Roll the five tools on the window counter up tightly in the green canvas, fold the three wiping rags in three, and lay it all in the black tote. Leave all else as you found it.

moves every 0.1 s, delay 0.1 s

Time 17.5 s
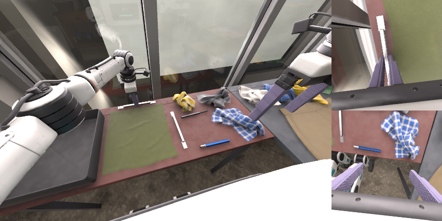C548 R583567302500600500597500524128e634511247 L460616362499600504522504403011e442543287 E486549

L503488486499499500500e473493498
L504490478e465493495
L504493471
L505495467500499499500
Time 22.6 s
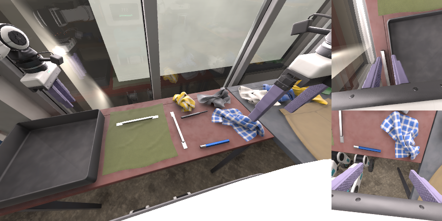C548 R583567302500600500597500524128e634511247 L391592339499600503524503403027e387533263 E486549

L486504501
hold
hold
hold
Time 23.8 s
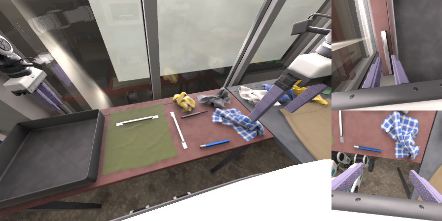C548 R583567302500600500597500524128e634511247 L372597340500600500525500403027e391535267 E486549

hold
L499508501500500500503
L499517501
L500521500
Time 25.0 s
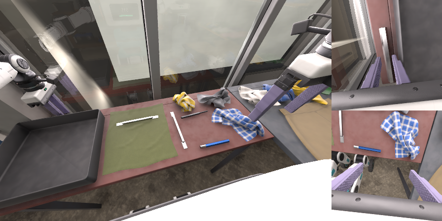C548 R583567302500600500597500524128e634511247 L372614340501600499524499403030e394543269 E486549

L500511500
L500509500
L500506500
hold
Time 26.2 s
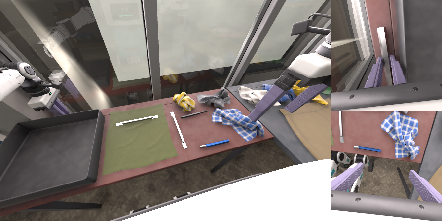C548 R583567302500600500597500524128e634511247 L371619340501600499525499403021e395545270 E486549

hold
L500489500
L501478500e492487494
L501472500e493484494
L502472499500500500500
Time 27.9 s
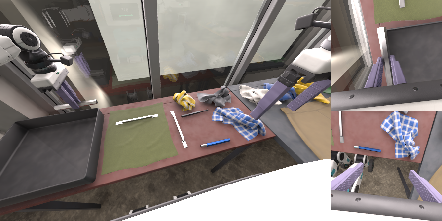C548 R583565302500600500597500524128e633510247 L402593337499600500524500403021e388533264 E486549

L549499495e508498508
L547500495e508498507
L546502495500501500500
L547501496
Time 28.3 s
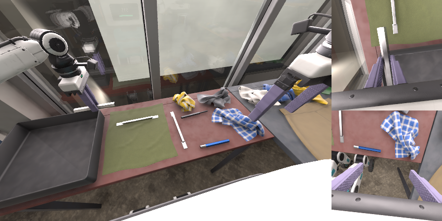C548 R583567302500600500597500524128e634511247 L424595335500600500524500403021e391535267 E486549

L549503496
L550504496
L548505496
L543506496e519501513
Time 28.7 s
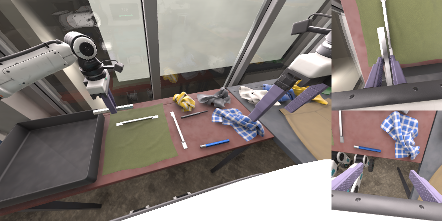C548 R583567302500600500597500524128e634511247 L445597333499600500524500403021e399536273 E486549

L536507496e516500510
L529508497
L521510498
L515513499
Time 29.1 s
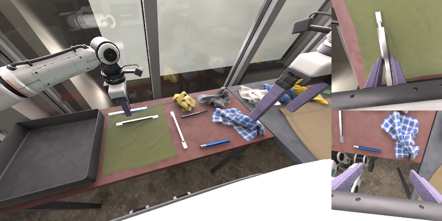C548 R583566302500600500597500524128e633511247 L460600331499600500524500403021e407537278 E486549

L512517499
L510519499
L507518499
L505516499
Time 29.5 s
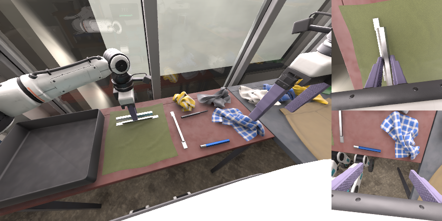C548 R583566302500600500597500524128e633511247 L465607331500600500523500403021e410540280 E486549

L502513500
L501510500
L500508500
L500508500
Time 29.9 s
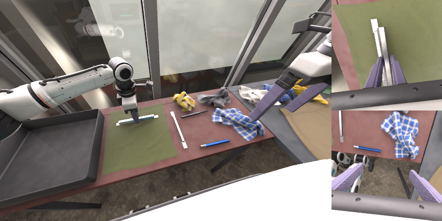C548 R583566302500600500597500524128e634511247 L466613331500600500524500403021e411544280 E486549

L500507500
L500505500
hold
hold
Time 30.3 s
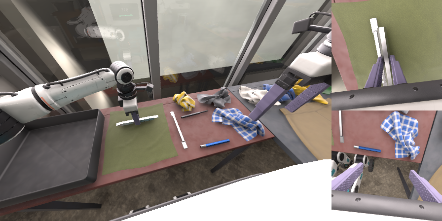C548 R583566302500600500597500524128e634511247 L466616331500600500524500403021e411545280 E486549

hold
L500500500500500500510
L500500500500500500508
hold
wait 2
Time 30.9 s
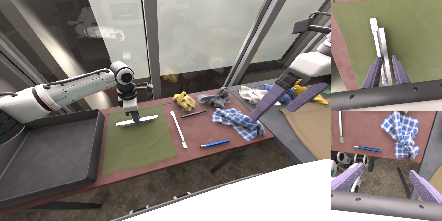C548 R583566302500600500597500524128e633511247 L466616331500600500524500403029e411545280 E486549

hold
L499495500
L498486500
L496478500
L495473499e494484498
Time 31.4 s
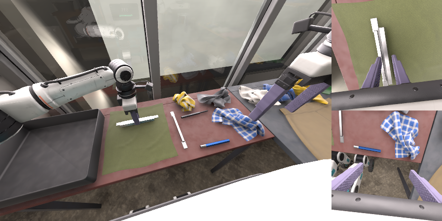C548 R583566302500600500597500524128e633511247 L466613331500600500523500403029e411544280 E486549

L492474499500500500503
L488480500
L484484500499500500505
L478485500
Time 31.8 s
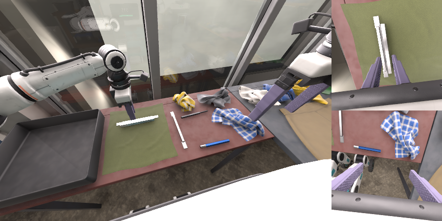C548 R583567302500600500597500524128e633511247 L462603331500600500524500403029e408539279 E486549

L472487499
L466488499
L461490499500500500504
L456491499e478494484
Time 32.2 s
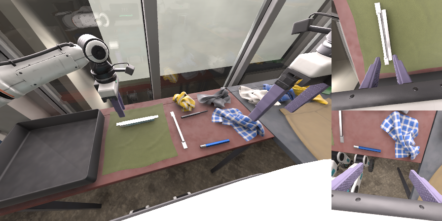C548 R583567302500600500597500524128e634511247 L450597330500600500524500403034e401536275 E486549

L451493499e476494480
L448495500e477496479
L459498500
L480499500
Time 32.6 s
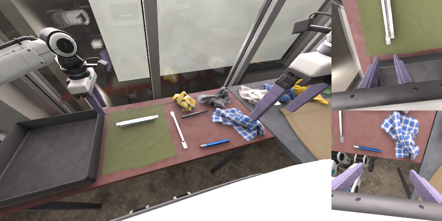C548 R583566302500600500597500524128e634511247 L429593330500600500524500403038e390534266 E486549

L496501500500500500503
L501500500
hold
hold
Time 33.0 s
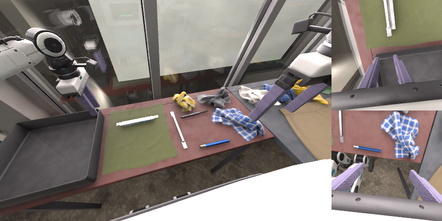C548 R583567302500600500597500524128e633511247 L424593330500600500523500403038e389534265 E486549

L500500500
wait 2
R499500500
R496501500500501502500
R491503500499502505500
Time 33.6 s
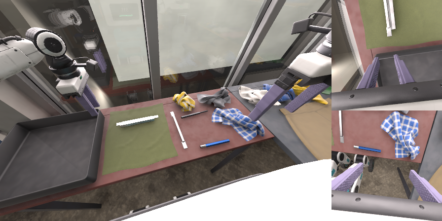C548 R583567302500600500597500523128e633511247 L424593330500600500524500403041e389534265 E486549

R485504500499504508500
R478505501498507511500e501506503
R471505501497508513500e501505504
R464504501495510517500
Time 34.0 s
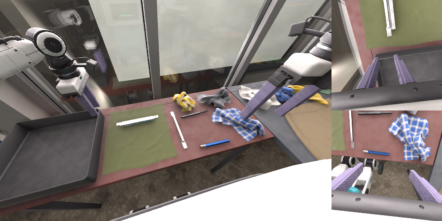C548 R575569302486599498598514515128e634514248 L424593330500600500524500403041e389534265 E486549

R459501502494513520500
R454497503492515522500
R449493504489517525500
R446487506486520527500
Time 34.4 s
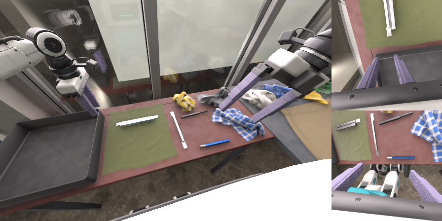C548 R556568303456589494590544493128e635519251 L424593330500600500524500403041e389534265 E486549

R445480509483522528500
R446473513478523530500e500520512
R449468519474524531500e500524513
R454464525469525531500
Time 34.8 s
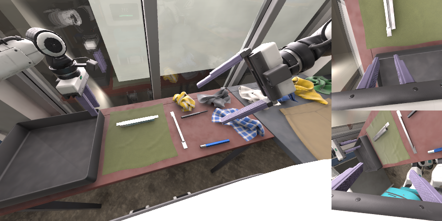C548 R533559308420560493555567450128e636527256 L424593330500600500524500403041e389534265 E486549

R459463532464526531500
R466465539459526530500
R474470547455525530500e494521517
R481480554451524529500e492518519
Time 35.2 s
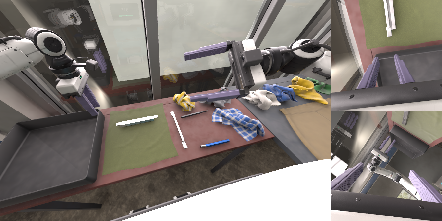C548 R516544323402517507500537407128e634538263 L424593330500600500524500403041e389534265 E486549

R486494558447524528500e490520519
R489510560443523526500e489520520
R492529558441522524500e486520521
R490542551440520523500e484521522
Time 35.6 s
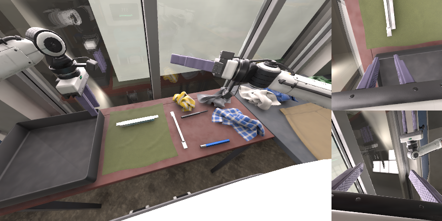C548 R510543348408495538469452418128e630546271 L424593330500600500524500403041e389534265 E486549

R482544538439518524500e480520525
R473534523439515525500e477518527
R470529510439513524500e474515527
R472532501440513521500e475511525
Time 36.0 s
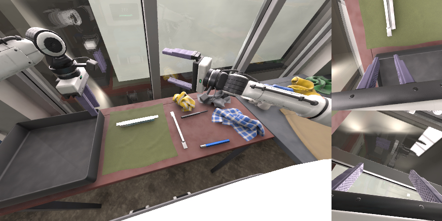C548 R501560362420509559488401499128e621555282 L424593330500600500524500403041e389534265 E486549

R474537492441514516500e475507524
R476541480442514511500e473503524
R478541468444514507500e475499522
R483540459448515502500e475497521
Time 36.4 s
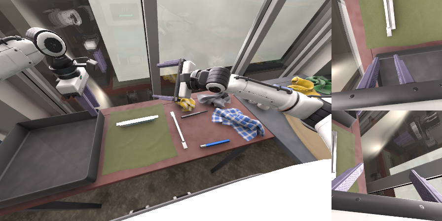C548 R490577357426542552518438576128e610559293 L424593330500600500524500403041e389534265 E486549

R492536459453516497500e477494519
R504531467460518493500e481491516
R515525476466520491500e487488512
R522521481471522489500e490487510
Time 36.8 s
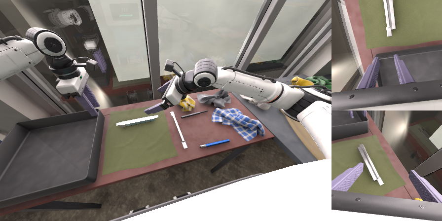C548 R488591341440574531541495591128e601556301 L424593330500600500524500403041e389534265 E486549

R525516483476523488500e488486510
R525513484479522487500e489488509
R526509485482521487500e489488508
R525505485484520487500e491489507
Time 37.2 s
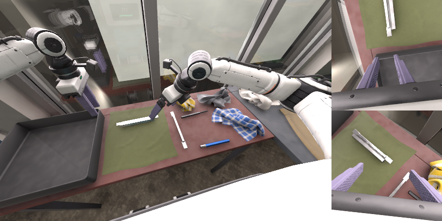C548 R499598333463591517570515570128e597551305 L424593330500600500524500403041e389534265 E486549

R524503486487519488500e491489506
R523500487490517488500
R521499489492515489500
R519498491493514490500
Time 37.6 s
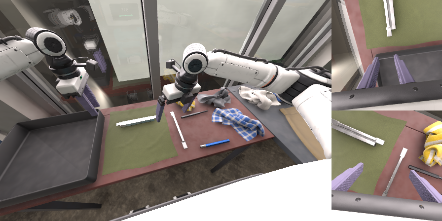C548 R509599327483598508589512545128e593546308 L424593330500600500524500403041e389534265 E486549

R516497492494512491500
R513496493496509493500
R511497495497507494500e497492502
R508498496498505495500
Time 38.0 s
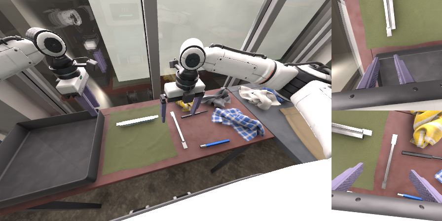C548 R516598323496600502596503528128e591544309 L424593330500600500524500403041e389534265 E486549

R505499498499503497500
hold
R501500500500501500500
hold
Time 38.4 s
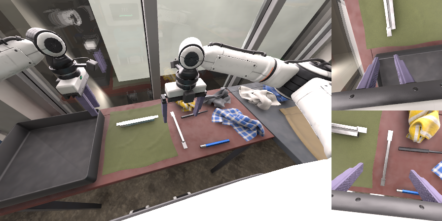C548 R518597323500600500597500524128e591542309 L424593330500600500524500403041e389534265 E486549

hold
R499507500500500500481
R499513500500500500463
R499515501
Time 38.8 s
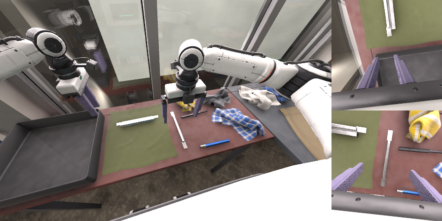C548 R518599323500600500597500524128e591543309 L424593330500600500524500403041e389534265 E486549

R500515501500500500460
R500514500500500500460
R500513501500500500460
R500513500500500500476
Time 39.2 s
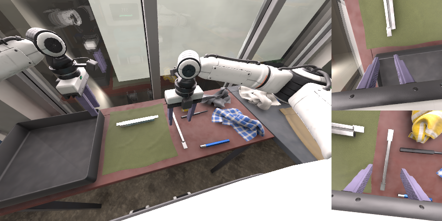C548 R517605323500600500597500524067e591546309 L424593330500600500524500403041e389534265 E486549

R500513500500500500478
R499512500
R499512500
R500512500
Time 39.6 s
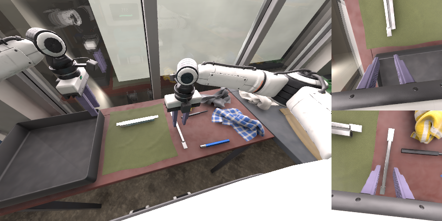C548 R517611323500600500597500523035e591549308 L424593330500600500524500403041e389534265 E486549

R500512500500499500497
R500512500
R500512500
R500509500
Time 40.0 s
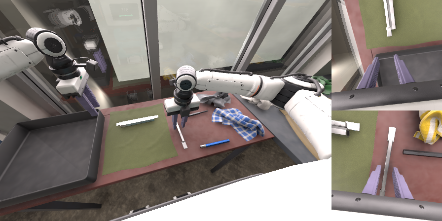C548 R517616323500600500597500524032e591551308 L424593330500600500524500403041e389534265 E486549

R500505500
R500503500
R500501500500501500497
hold
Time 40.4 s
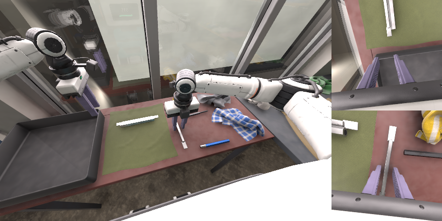C548 R517619323500600500597500524032e591552308 L424593330500600500524500403041e389534265 E486549

R500500500500500500500
R500500500500500500469
hold
hold
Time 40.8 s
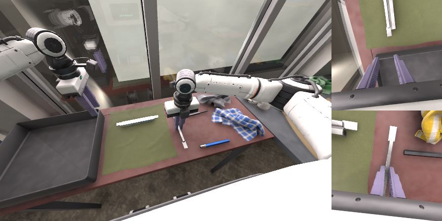C548 R517619323500600500597500524011e591552308 L424593330500600500524500403041e389534265 E486549

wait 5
R500491500
R499483500
R499481500
R498484500500498500500
